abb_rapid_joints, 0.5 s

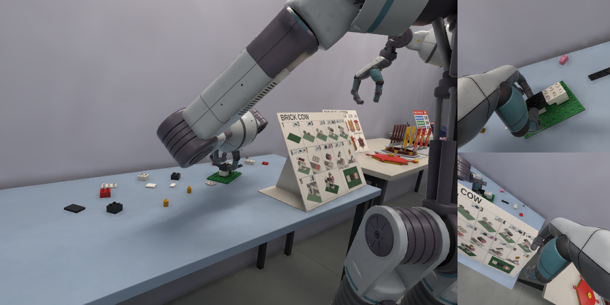R joints 83 56 -69 117 -104 79 -158, 594 -178 381, -17 -13 -98, 78 59 -22, 45, tips 21 26 153, 30 90 155, 5 91 154. L joints 21 42 -29 107 4 -96 93, 578 398 41, 3 1 -100, -45 -89 -2, 13, tips 24 -34 133, 26 -80 135, 9 -55 79. Torso joints 557. Base. Camera -554 477 394, 97 -8 -24, -6 -99 9
T_ROB_R: MoveAbsJ [83.5,55.7,-68.7,117.2,-103.8,78.5,-157.8], vmax, fine, tool0;
T_ROB_R: g_MoveTo 44.5;
T_ROB_R: Set_thumb [21.0,25.6,153.3];
T_ROB_R: Set_index [30.1,90.3,154.5];
T_ROB_R: Set_middle [5.5,90.6,154.3];
T_ROB_L: MoveAbsJ [20.7,42.5,-29.1,106.9,4.3,-95.5,93.0], vmax, fine, tool0;
T_ROB_L: g_MoveTo 13.3;
T_ROB_L: Set_thumb [24.1,-33.6,133.4];
T_ROB_L: Set_index [26.2,-79.7,135.4];
T_ROB_L: Set_middle [8.7,-55.0,79.2];
Set_torso [557.4];
Set_base [0.0,0.0,0.0];

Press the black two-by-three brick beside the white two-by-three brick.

T_ROB_R: MoveAbsJ [83.6,55.6,-68.7,117.1,-103.8,78.7,-157.8], vmax, fine, tool0;
T_ROB_R: g_MoveTo 44.6;
T_ROB_R: Set_thumb [21.3,26.0,153.3];
T_ROB_R: Set_index [30.0,90.1,155.0];
T_ROB_R: Set_middle [5.5,90.5,154.2];
T_ROB_L: MoveAbsJ [20.6,42.4,-30.1,105.6,4.0,-94.1,94.0], vmax, fine, tool0;
T_ROB_L: g_MoveTo 0.0;
T_ROB_L: Set_thumb [25.4,-48.0,127.8];
T_ROB_L: Set_index [29.0,-63.8,127.7];
T_ROB_L: Set_middle [8.7,-55.0,79.1];
